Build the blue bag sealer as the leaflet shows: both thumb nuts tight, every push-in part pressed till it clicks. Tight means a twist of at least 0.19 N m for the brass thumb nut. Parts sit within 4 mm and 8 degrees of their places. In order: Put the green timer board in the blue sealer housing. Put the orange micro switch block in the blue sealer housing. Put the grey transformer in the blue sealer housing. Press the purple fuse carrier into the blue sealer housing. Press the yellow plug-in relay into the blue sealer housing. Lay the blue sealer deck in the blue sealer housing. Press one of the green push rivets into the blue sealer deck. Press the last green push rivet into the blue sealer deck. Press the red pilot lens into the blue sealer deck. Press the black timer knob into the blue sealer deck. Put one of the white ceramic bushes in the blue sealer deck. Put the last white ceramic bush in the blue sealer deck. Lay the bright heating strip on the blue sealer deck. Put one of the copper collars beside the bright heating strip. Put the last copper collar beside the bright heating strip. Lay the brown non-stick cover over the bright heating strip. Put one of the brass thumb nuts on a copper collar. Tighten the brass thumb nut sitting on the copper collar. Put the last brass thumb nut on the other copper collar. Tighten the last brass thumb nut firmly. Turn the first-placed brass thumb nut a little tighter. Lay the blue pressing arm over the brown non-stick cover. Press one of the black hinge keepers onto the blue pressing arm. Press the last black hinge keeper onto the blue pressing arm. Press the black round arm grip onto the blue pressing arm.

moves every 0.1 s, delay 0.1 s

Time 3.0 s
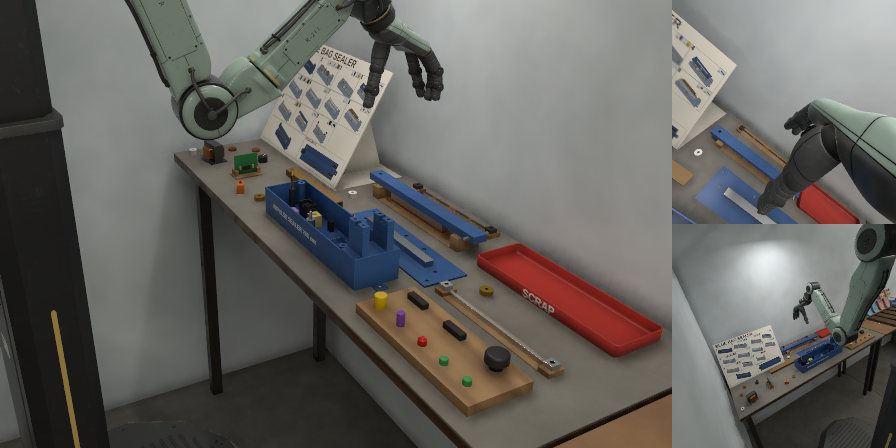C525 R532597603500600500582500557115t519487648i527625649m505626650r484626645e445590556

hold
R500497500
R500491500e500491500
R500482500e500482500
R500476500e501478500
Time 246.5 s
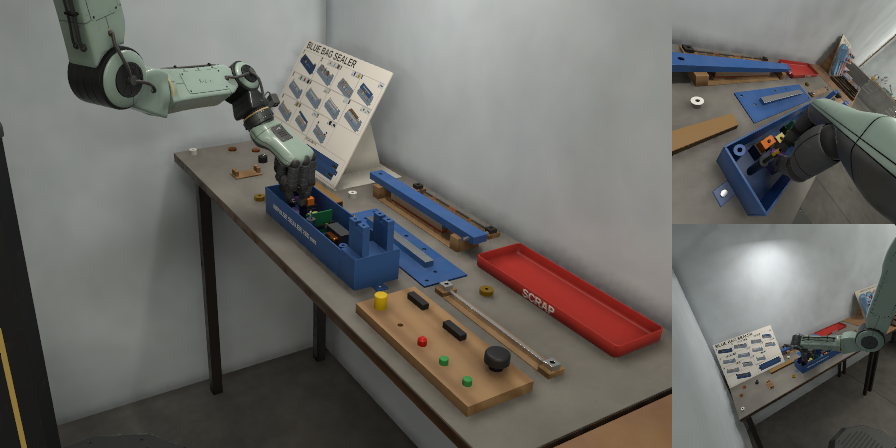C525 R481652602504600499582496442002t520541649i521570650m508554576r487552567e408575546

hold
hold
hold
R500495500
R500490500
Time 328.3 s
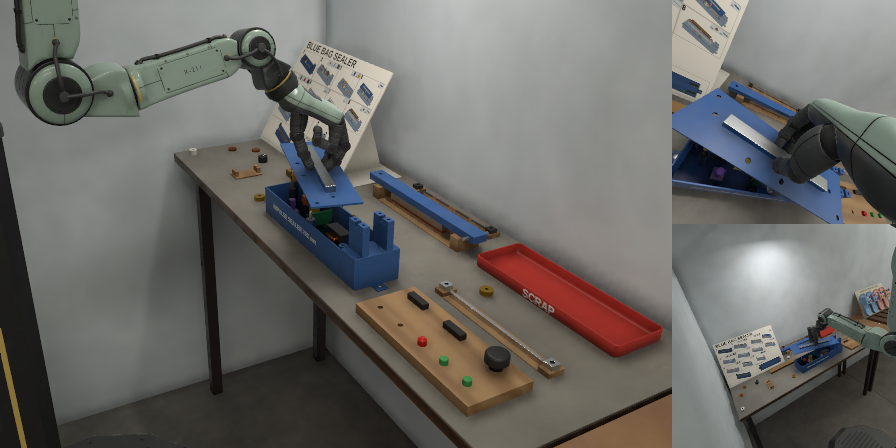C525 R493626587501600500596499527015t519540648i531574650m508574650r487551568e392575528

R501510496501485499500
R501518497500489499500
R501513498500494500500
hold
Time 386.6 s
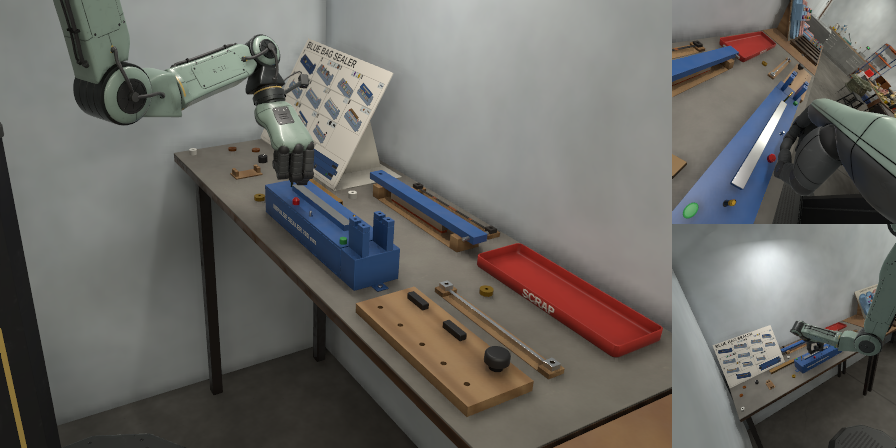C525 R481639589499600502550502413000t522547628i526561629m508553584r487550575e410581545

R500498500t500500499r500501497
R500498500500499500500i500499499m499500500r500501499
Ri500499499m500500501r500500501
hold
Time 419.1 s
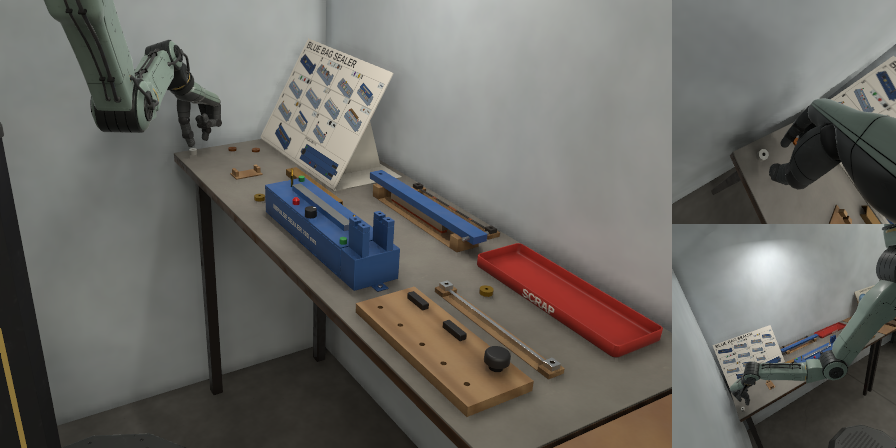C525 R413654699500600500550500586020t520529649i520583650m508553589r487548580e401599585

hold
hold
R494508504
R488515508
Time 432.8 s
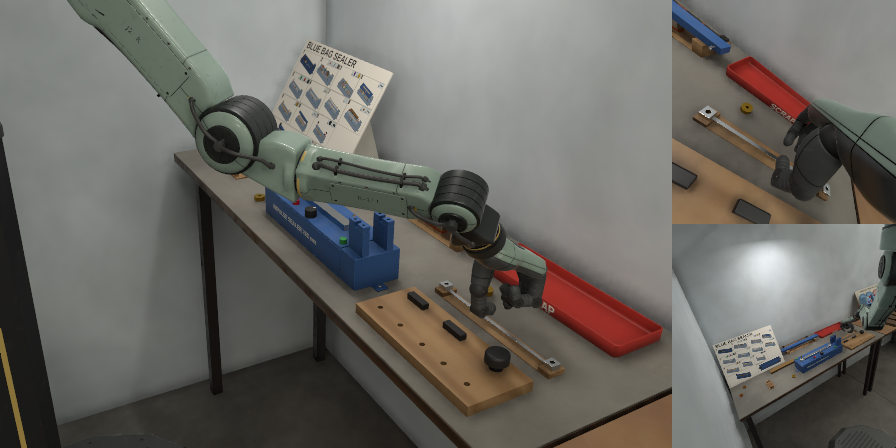C525 R569658501500600500587500549009t522536628i523576630m508552589r487549580e465587510

R499500501
hold
R499505501
R499514502500499500500
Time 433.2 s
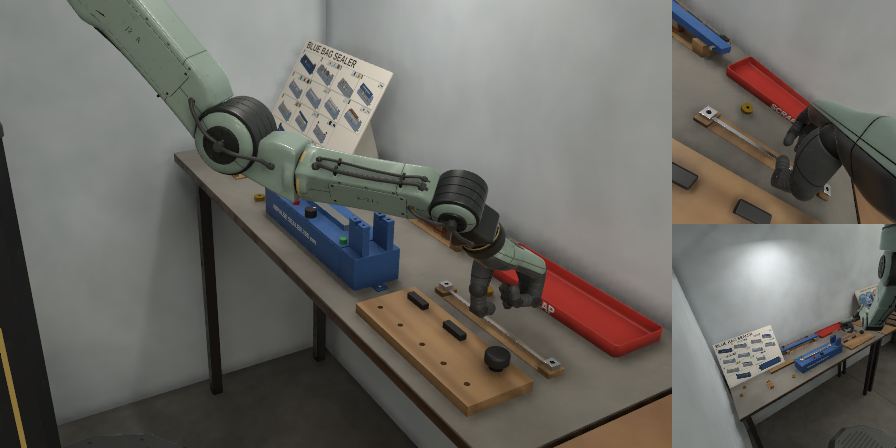C525 R569658501500600500587500549009t522536628i523576630m508552589r487549580e465587510

R498517502
R499514501
R500510500
R500506500
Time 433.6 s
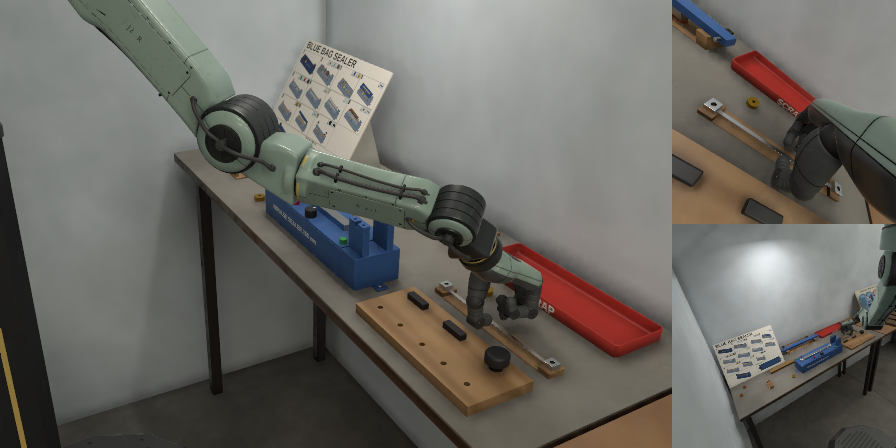C525 R568664502500600500587500550009t522536628i523576630m508552589r487549580e466586510

R500504500
hold
hold
R499500500t500501500i500498500
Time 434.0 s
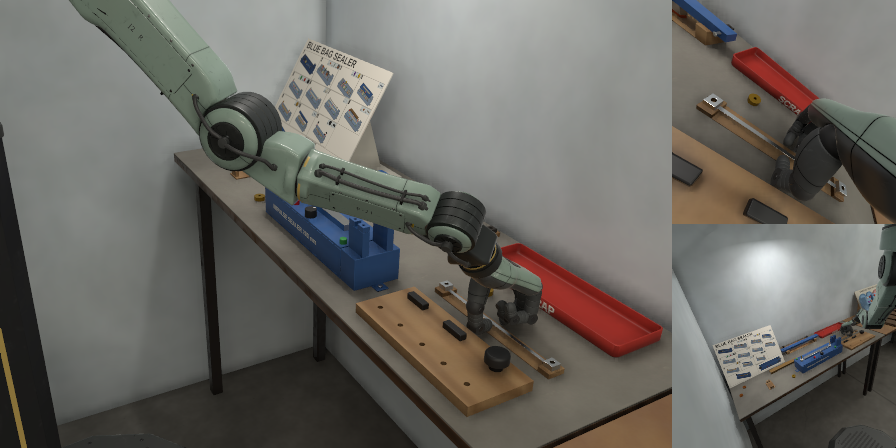C525 R569666502500600500587500550009t522536628i523576630m508552589r487549580e467585510

Rt500505500i500495500
Ri501495500
Ri500495500
Ri500495500
Rt500501500i500495500
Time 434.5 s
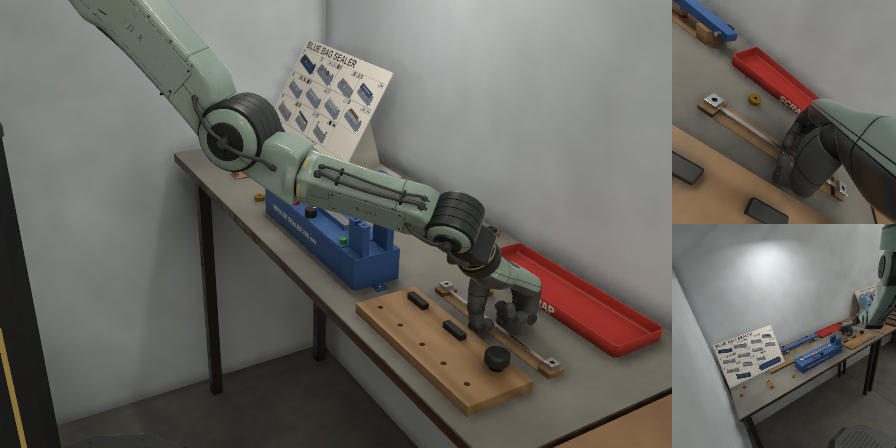C525 R568666502500600500587500550002t522541628i524571631m508552589r487549580e466586510

Rt500502500i500495500
Rt500503500i500495500
Rt500504500i500495500
Rt500504500
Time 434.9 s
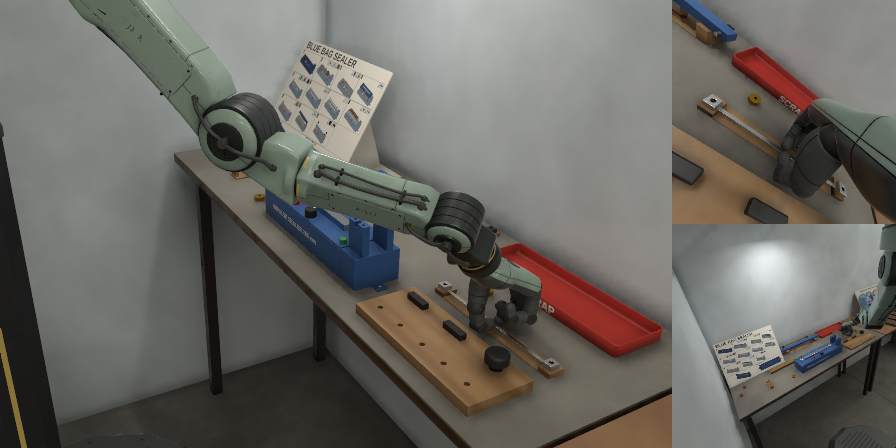C525 R568666502500600500587500550000t522543628i525566631m508552589r487549580e466586510

Rt500500499i500499499
Rt501502498i501497497m500500498r500500497
Rm500500496r500500496
Rt501504499i501496498
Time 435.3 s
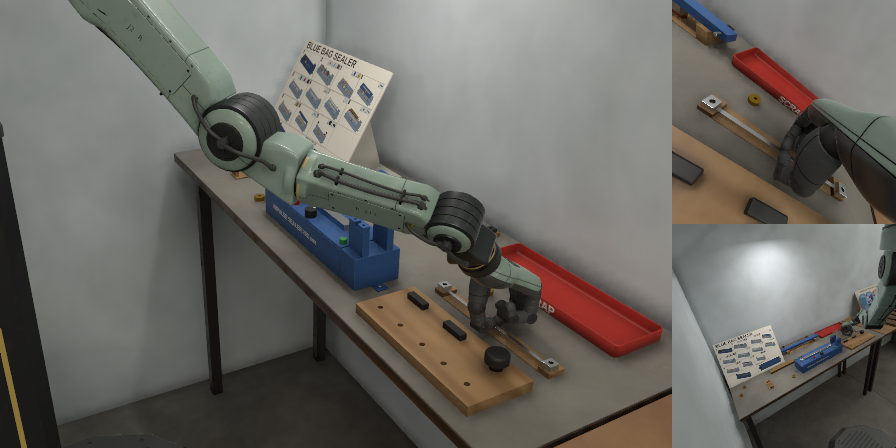C525 R568666502500600500587500550000t522544628i525564631m508552589r487549579e466586510

Rm500500496r500500497
Rm500500496r500500497
Rm500500496r500500497
Rt500502499m500500496r500500497
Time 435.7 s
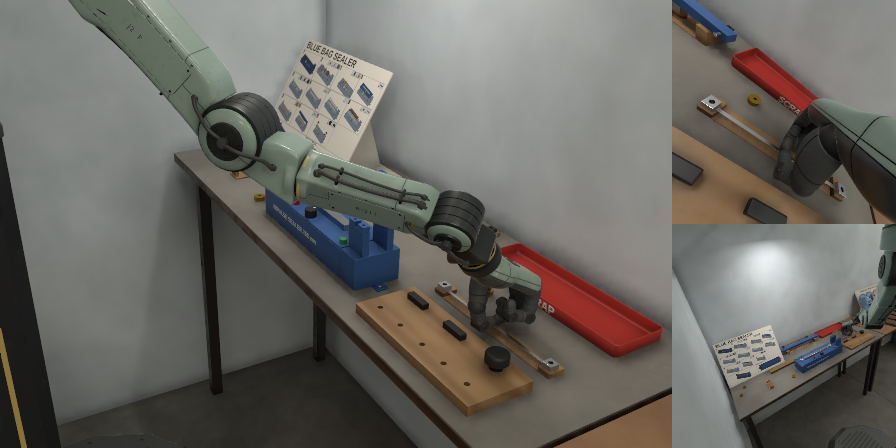C525 R568665502500600500587500550000t523545628i526563630m508552584r487549574e466586510

R500498501m500500496r500501497
R499492501
R499482501
R498474503t500503499m500501499r500501498
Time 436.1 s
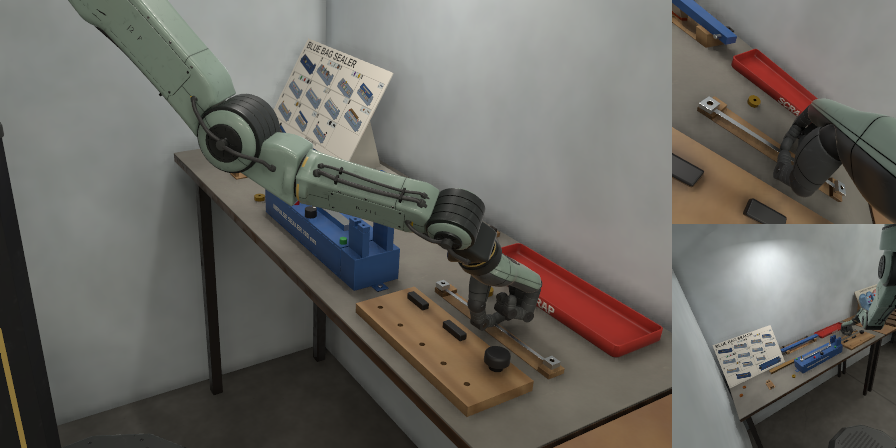C525 R568664502500600500587500549000t522545628i526563630m508552579r487550571e465587510

R491474511
R483479519501500500500
R479482524
R476481528
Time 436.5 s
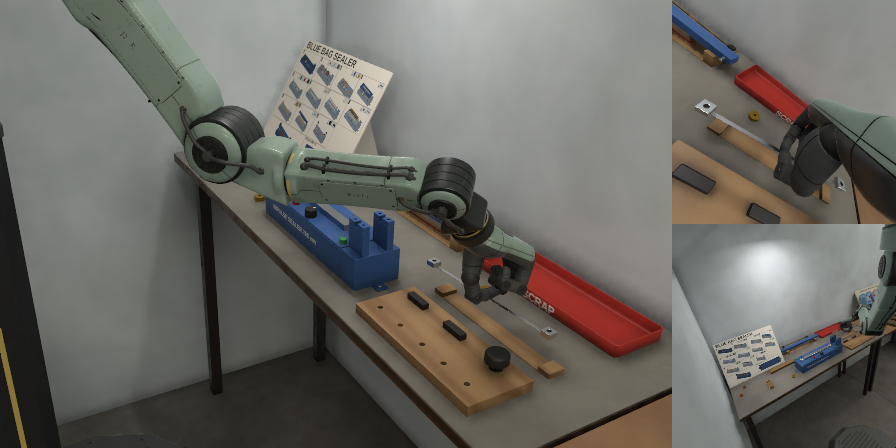C525 R564653507501600500587499549000t522545628i526563630m508553578r487550569e458593514

R472480532
R470479534
R468478537
R468478538
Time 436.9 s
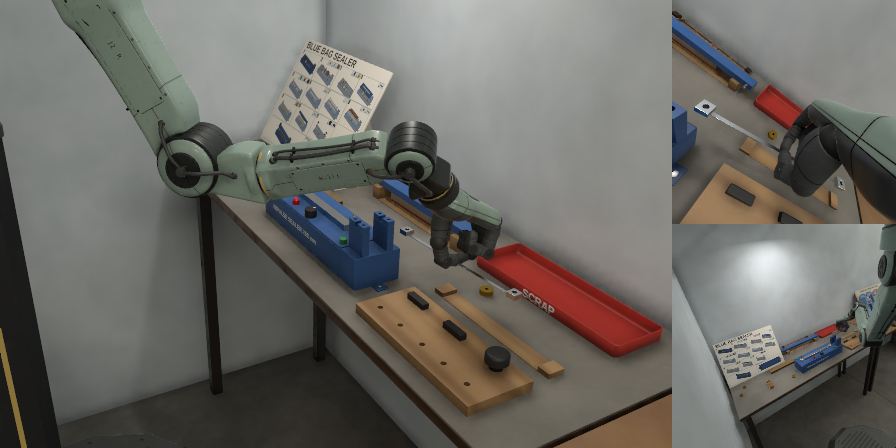C525 R552644520501600500587499549000t522546628i526563630m508553578r487550569e446602521

R467479538
R467482538
R466486539501499500500
R465492541
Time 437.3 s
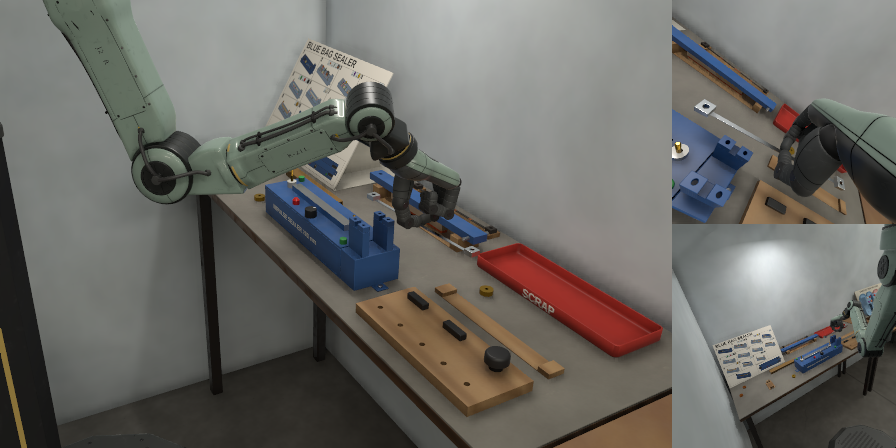C525 R538635536501600500587499549000t522546628i526563630m508553578r487550569e433608528

R464498541
R465500541
R465500541
R464501542
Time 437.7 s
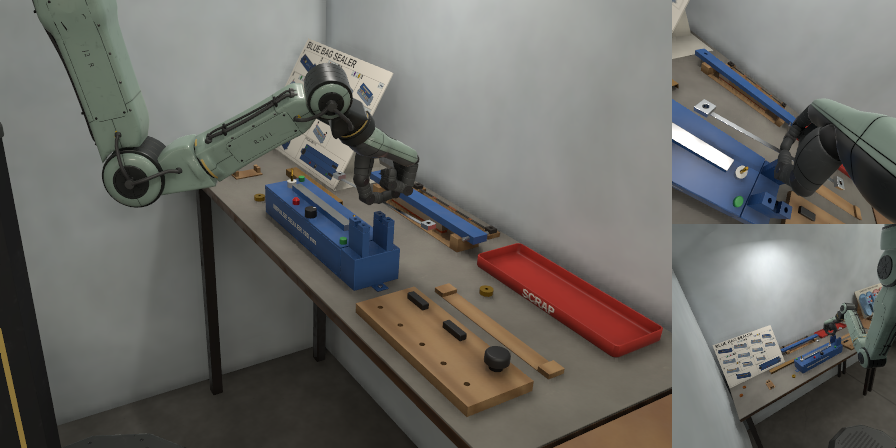C525 R522633554502600500587498549000t522546628i526563630m508553578r487550569e419612533

R464501542
R464501541501500500500
R465503539
R471511532
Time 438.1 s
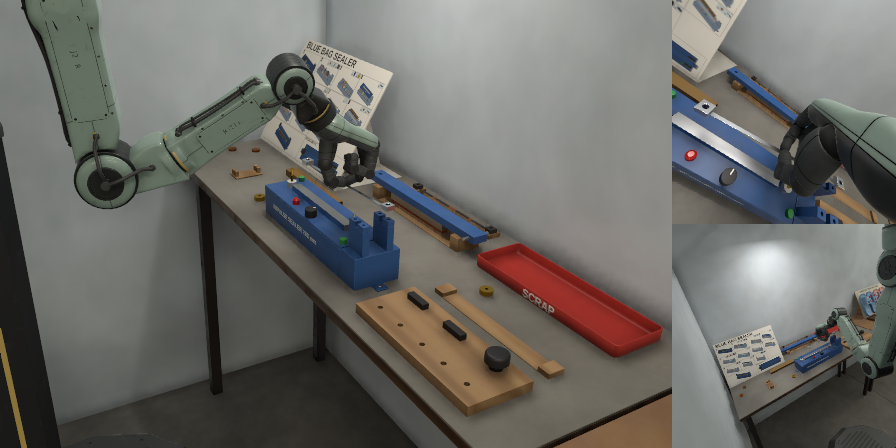C525 R506633573502600500587498549000t522546628i526563630m508553578r487550569e405613534

R479518523
R489514513
hold
R500501500
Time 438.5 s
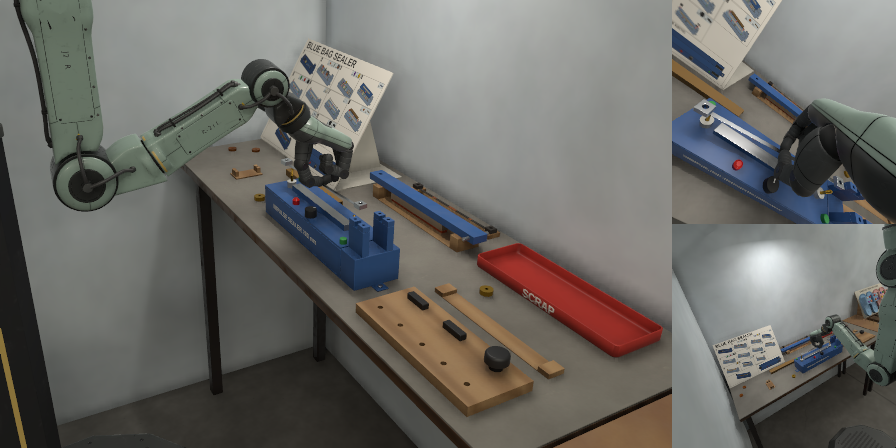C525 R496638583502600501587498549000t522546628i526563630m508553578r487550569e398613532

hold
hold
R500502499500504500500
R500504498500508500500t501503499i500497499
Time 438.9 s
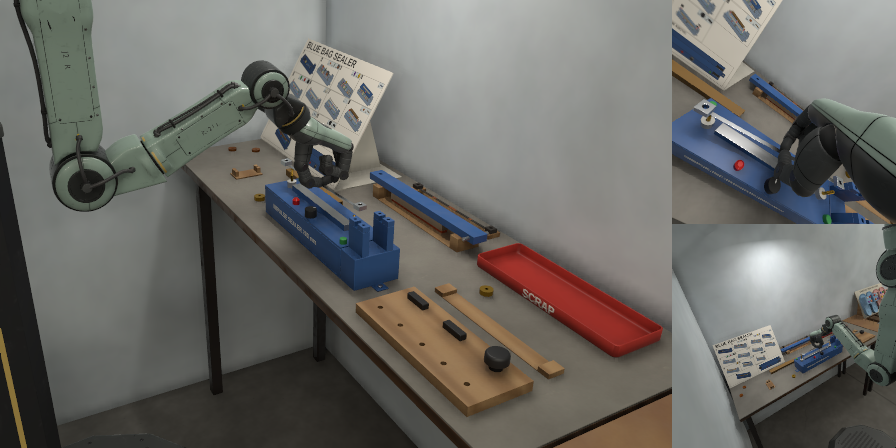C525 R496639583502600501587498549000t522546628i526563630m508553578r487550569e398613532

R500504499500506500500
R500503499500503500500
hold
hold
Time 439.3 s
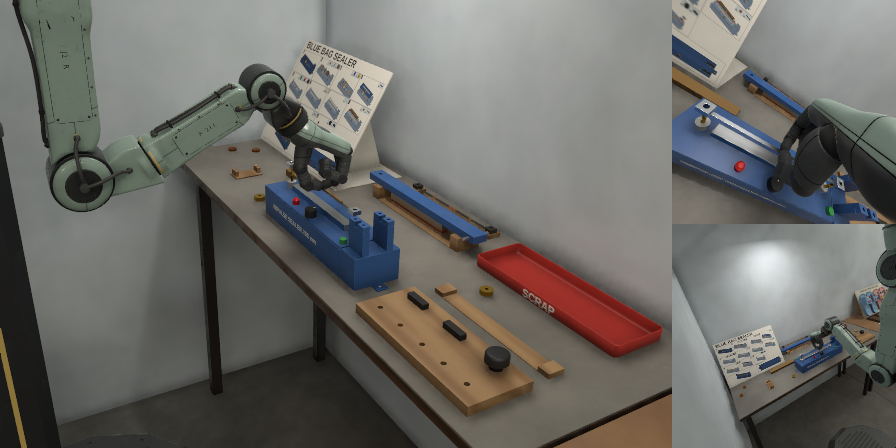C525 R496641583502600501591498542000t522546628i525562631m508553578r487550569e396613531

hold
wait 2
R500500500501499500500
R500500500501499499500
R500501500500499499500
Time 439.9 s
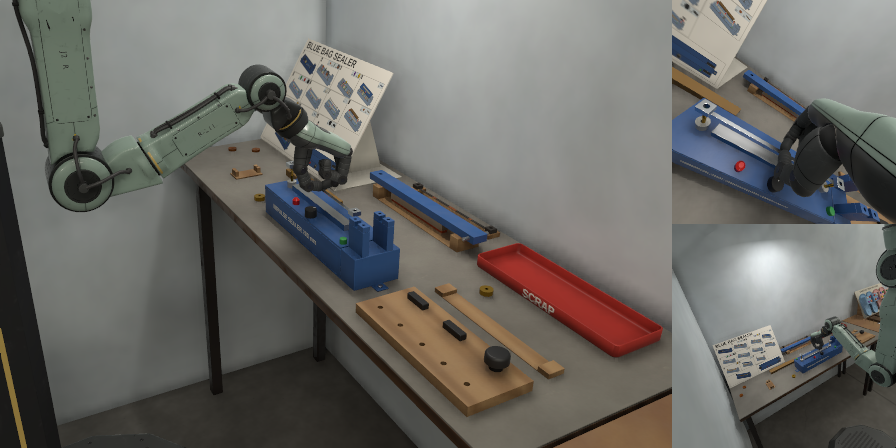C525 R496641583502600502590497542000t522546628i525562631m508553578r487550569e396613531

R500502500
R500503500
R500503500
R499503500
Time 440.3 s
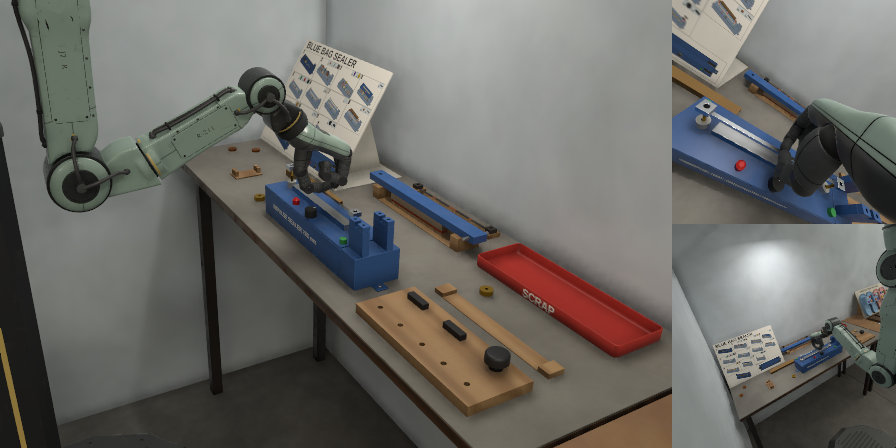C525 R496642583503600502590497543000t522546628i525562631m508553578r487550569e395613531

R499503500
hold
hold
hold
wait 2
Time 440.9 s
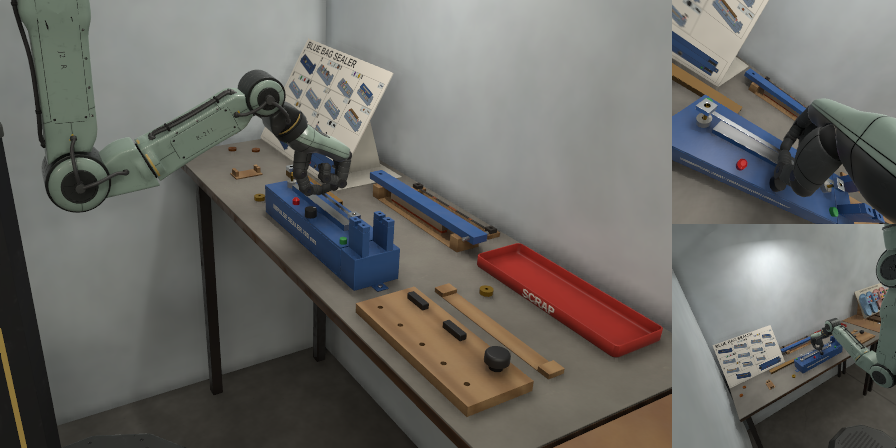C525 R496643583503600502590497543000t522546628i525562631m508553578r487550569e395613530

R500505500
R500510500
R500512500
R500510500
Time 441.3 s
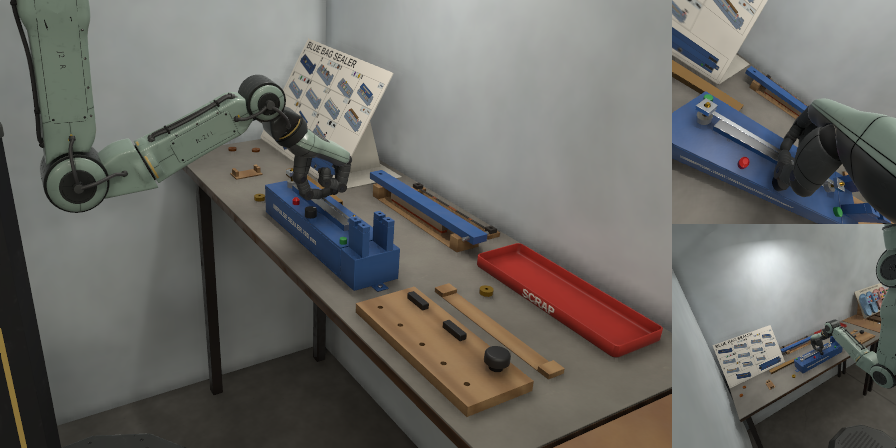C525 R496646583503600502590497543000t522546628i525562631m508553578r487550569e394613530

R500506500
hold
R500500500
hold
Rt502503498i500498499
hold
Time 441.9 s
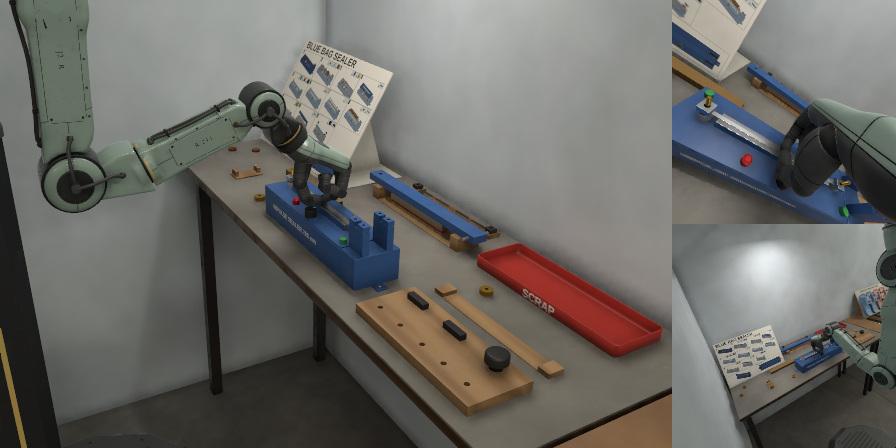C525 R496648583503600502590497543000t522546628i525562631m508553578r487550569e394613530

hold
Rt501502499i500499499
Rt499500500i500499500
Rt500499500i500501500
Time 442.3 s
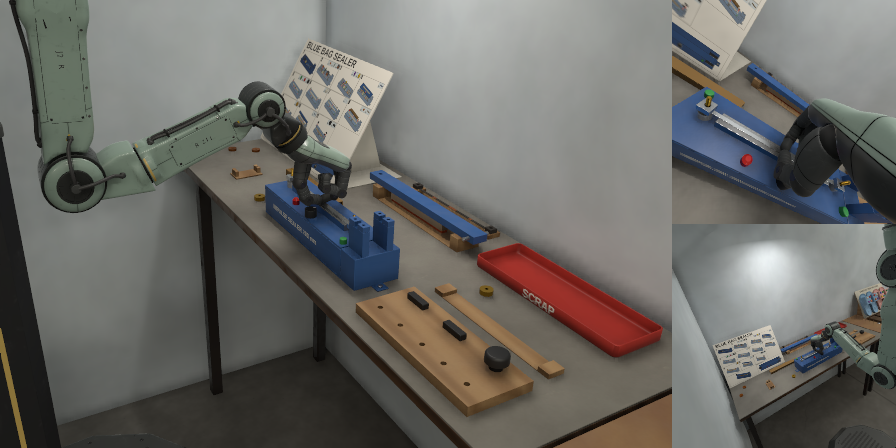C525 R496648583503600502590497543000t522546628i525562631m508553578r487550569e394613530

hold
Rt500498500i500502500
Rt500498500i500502500
Rt500495500i499506500m500500501r500500501
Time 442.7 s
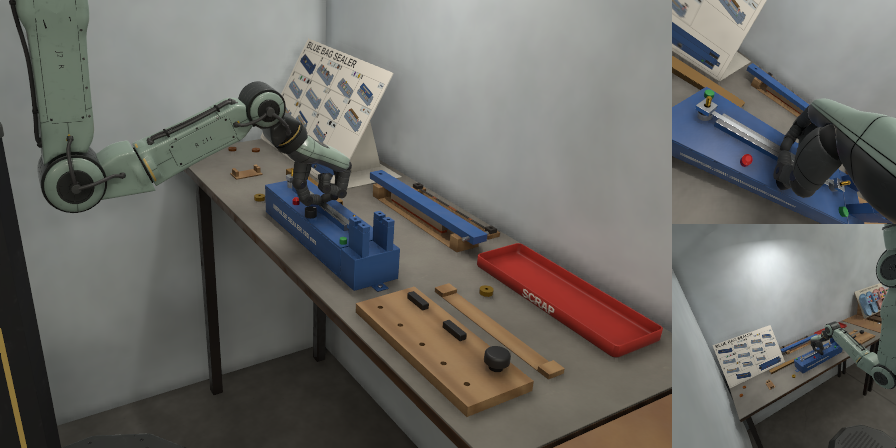C525 R496648583503600502590497543000t522544628i525563631m508553578r487550569e394613530

Rt500493500i498511499m500499506r500499505
Rt500495500i498511499m500500507r500499506
Rt500498500i499505500m500500507r500499507
Rt501501501m499500506r500499506
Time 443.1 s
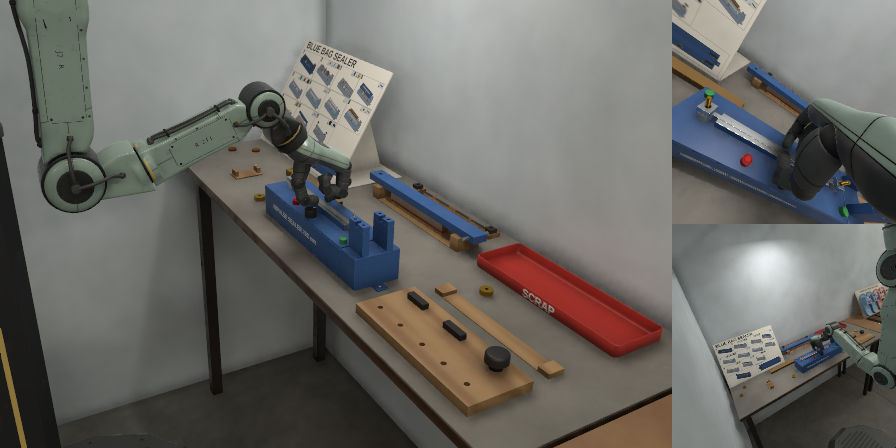C525 R496648583503600502590497543006t522538628i524573630m508553583r487550573e394613530

hold
R498494505500499500500t500496500i499504500
R495483515500497500500t500492500i499508500m500500502r500500501
R491479528500495500500i499507500
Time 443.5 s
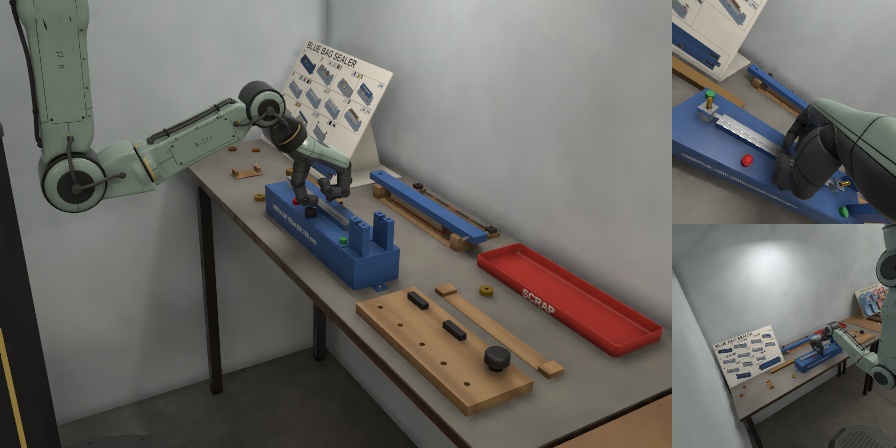C525 R496647584503600502590497544007t522538629i524575630m508552588r487549579e394613530

R487483540500492501500
R485487547500490501500
R484490550500490501500
R484494550500490501500
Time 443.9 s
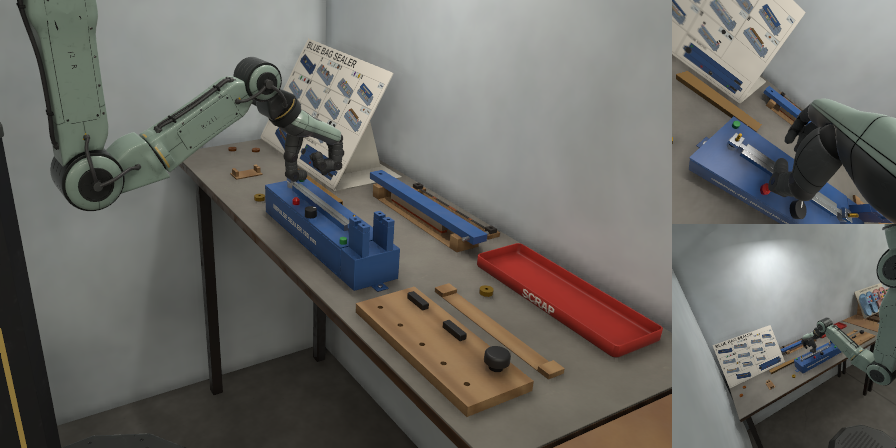C525 R490639600503600501585497553017t522531629i523582631m508552590r487549579e400613533

R484497550500490501500
R483501550500490501500
R483503551501490501500
R484503551501490500500
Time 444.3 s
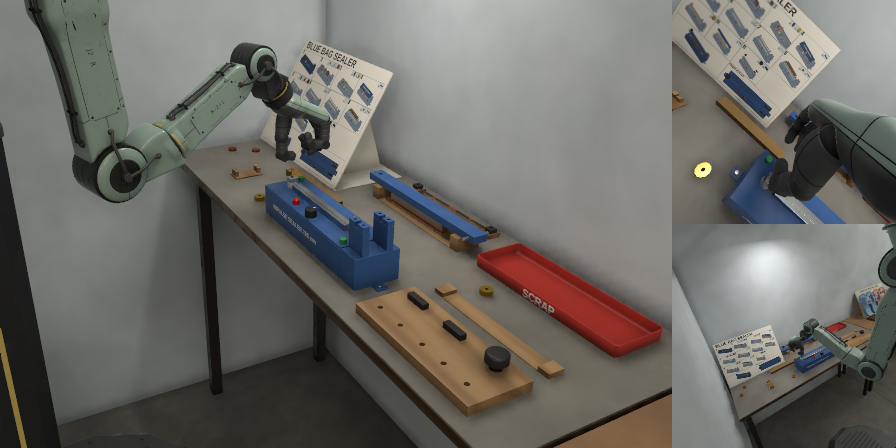C525 R483637622502600500576498565017t522531629i523582631m508552590r487549579e407613540

R484503550501490500500
R484504550501490501500
R484504551500489501500
R484503551500489500500
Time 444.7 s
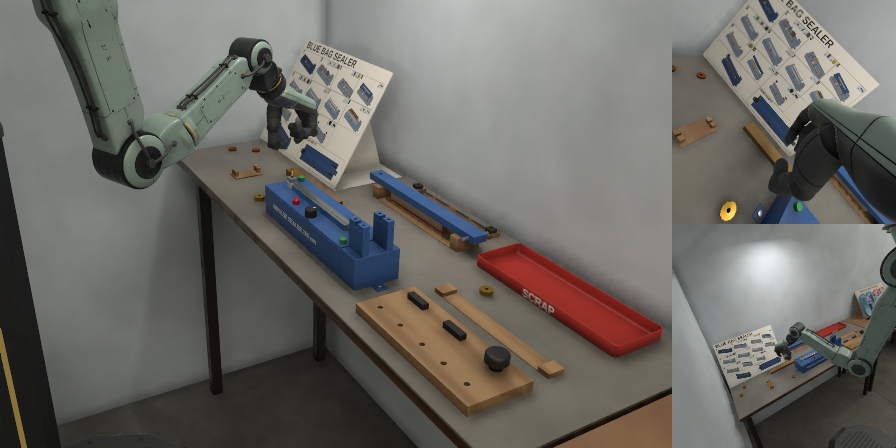C525 R475639644501600501565499576017t522531629i523582631m508552590r487549579e413611551

R484503551501490500500
R483503551501490501500
R483503550501490501500
R484503550501490500500
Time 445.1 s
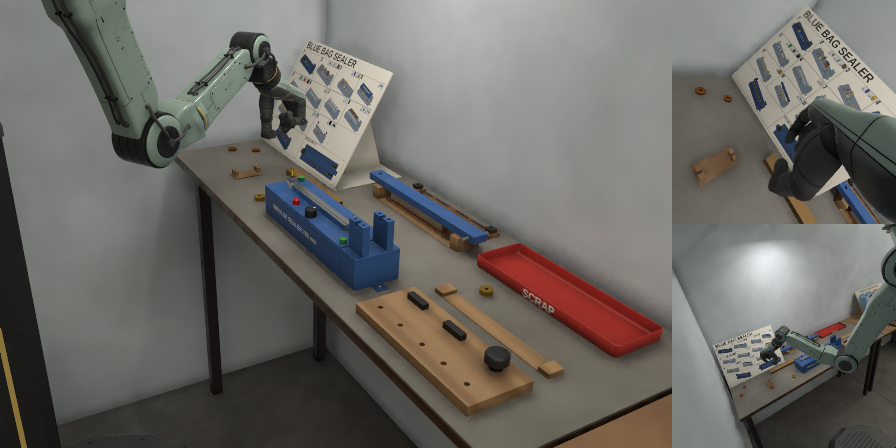C525 R468640667501600500552500585017t522531629i523582631m508552590r487549579e417606565

R484504550501490500500
R484504550501490500500
R485503550501490500500
R485504548501491500500
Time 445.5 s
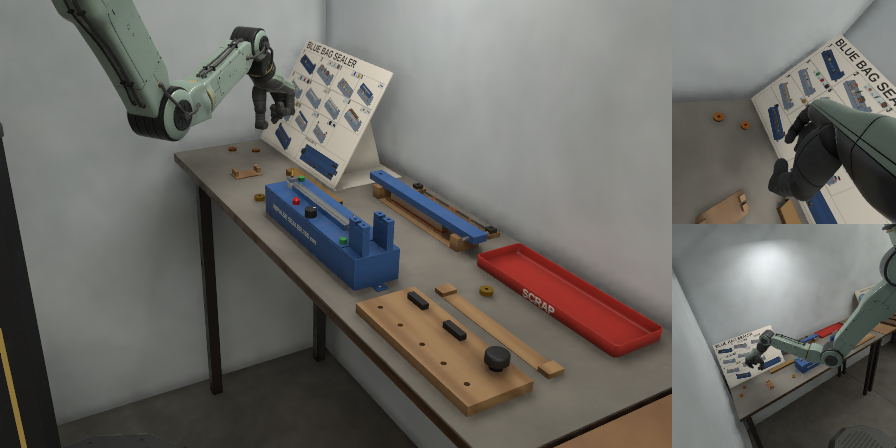C525 R460642689500600499539500592018t522531629i523582631m508552590r487549579e420599581

R487507542501492501500
R491514530501494500500
R496523514
R499527502
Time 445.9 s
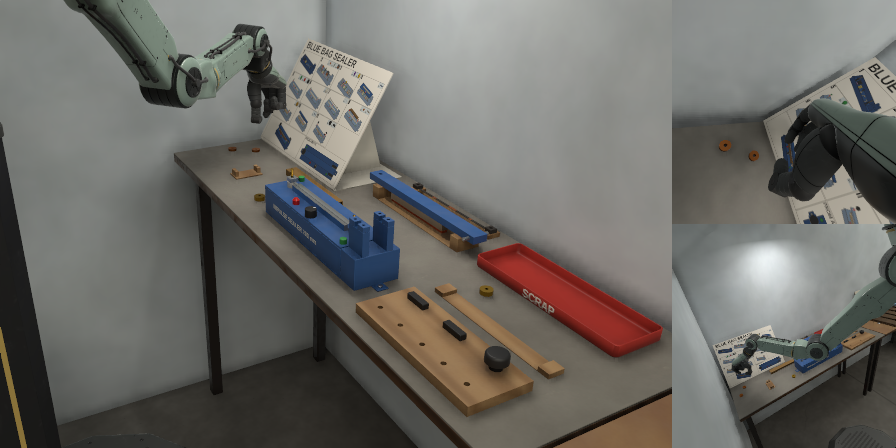C525 R454646707500600499527501596018t522531629i523582631m508552590r487549579e423588596

R501526498
R501521499
R501513500
R501506500
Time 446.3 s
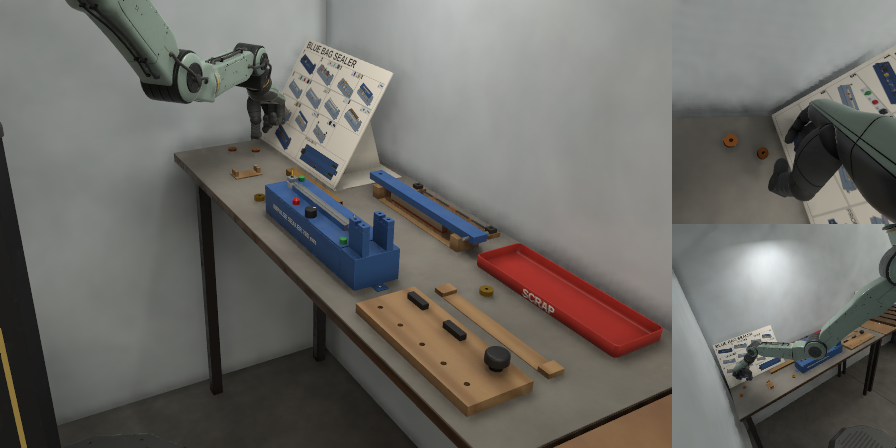C525 R454656708500600499527500596018t522531629i523582631m508552590r487549579e423587597

R501502499
R500501499
hold
hold
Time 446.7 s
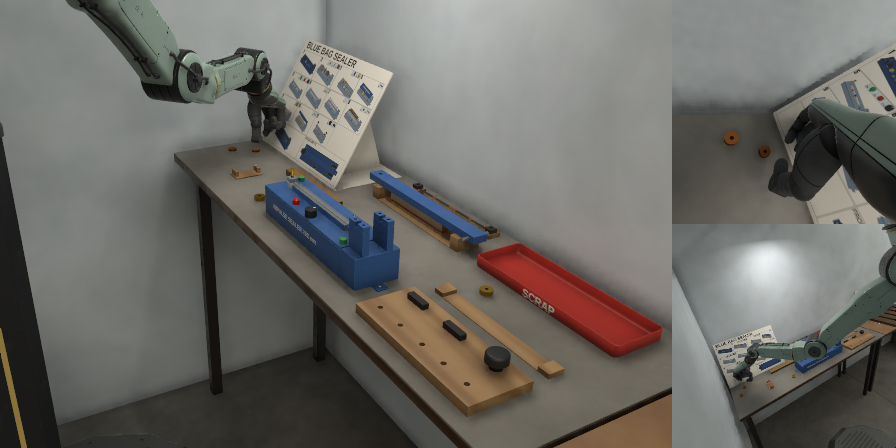C525 R454658708500600500527500596018t522531629i523582631m508552590r487549579e423587597

hold
R494509502500499501500
R488518503
R489519503
R494516503
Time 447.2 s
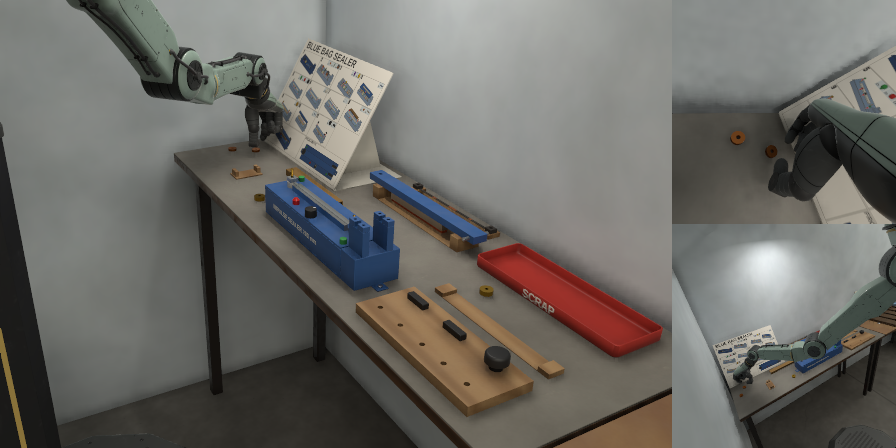C525 R452662708499600500526500597018t522531629i523582631m508552590r487549579e422586598

R497511501
R499507500
R500503500
hold
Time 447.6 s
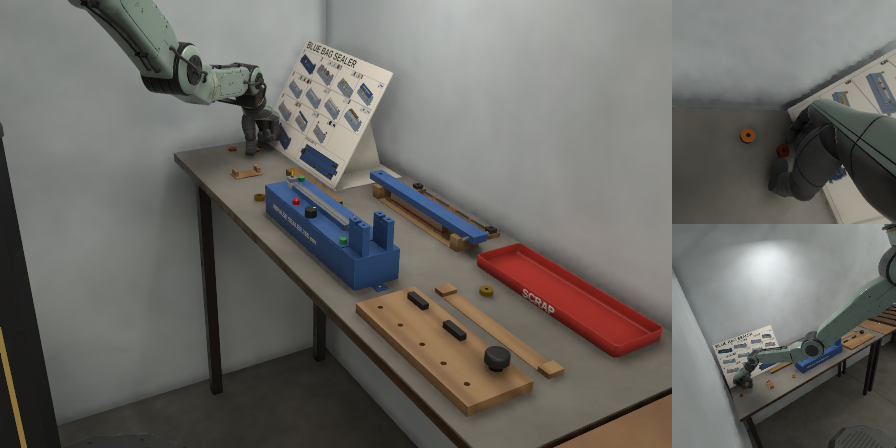C525 R450667709500600500526500597017t522531629i523581630m508552590r487549579e422585601

hold
Rt500502500i500499501
Rt500505500i501496501
hold
Ri501495501
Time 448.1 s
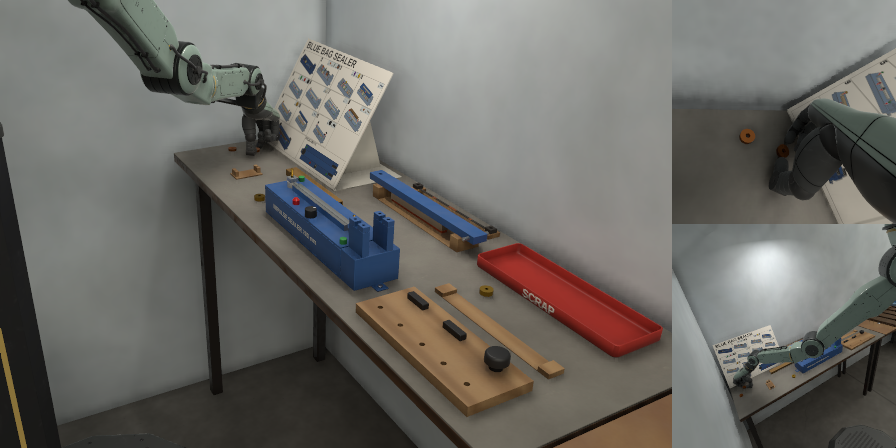C525 R450667709500600500526500597014t522533629i523580630m508552590r487549579e422585601

Rt500502500i500495501
hold
Rt500502500i500495500
Rt500502500i501495500
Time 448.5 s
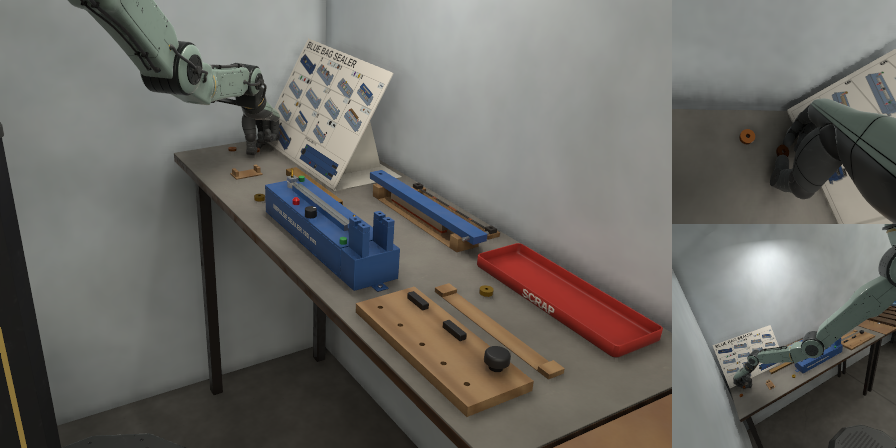C525 R450667710500600500526500597008t522536629i524574631m508552590r487549579e422585601

Rt500501500i500499500
Rt500500499i500499499m500500499
Rt500502498i500498498m500500497r500500497
Rm500500496
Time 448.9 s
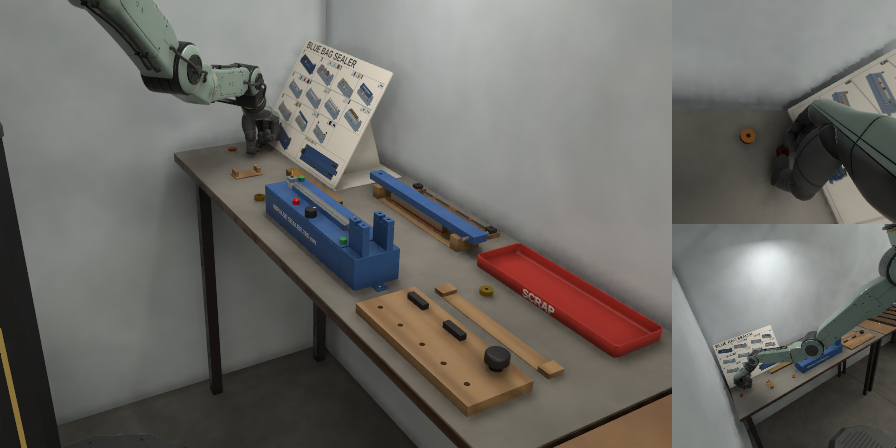C525 R450667709500600500526500597007t522537629i524573630m508552589r487549579e422585601

Rt500503499i500497500m500500496r500500496
Rm500500496r500500497
Rm500500496r500500497
Rt501503499i501497499m500500496r500501497
